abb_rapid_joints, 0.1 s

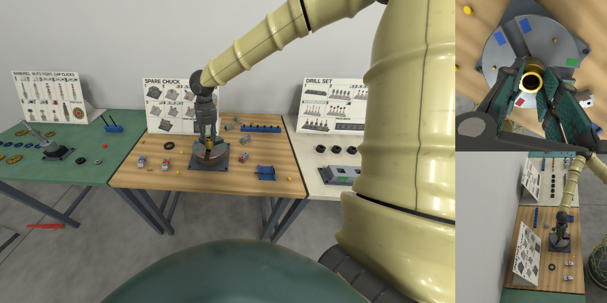R joints 140 22 39 112 -50 -55 55, 665 -76 991, 0 0 -100, 0 -100 0, 27. Torso joints 574. Base. Head -15 45. Camera 130 -22 1425, 68 -18 -71, -26 -97 0
MoveAbsJ [139.6,21.8,38.6,112.0,-49.8,-55.3,55.4], vmax, fine, tool0;
g_MoveTo 27.2;
Set_torso [574.0];
Set_base [0.0,0.0,0.0];
Set_head [-15.0,45.0];

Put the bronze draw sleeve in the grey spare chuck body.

MoveAbsJ [139.4,21.6,38.3,112.1,-50.0,-54.8,55.5], vmax, fine, tool0;
g_MoveTo 16.2;
Set_base [0.1,0.0,0.0];
Set_head [-14.9,44.9];
